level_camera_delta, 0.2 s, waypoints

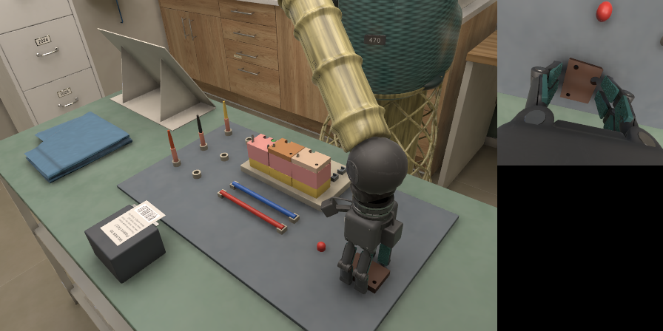R 158 587 470, 1 100 0, 70 0 72, 70. Base. Camera 618, -6 58 81, 100 10 0

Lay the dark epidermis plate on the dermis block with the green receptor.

R500500500499500500476 B500500500
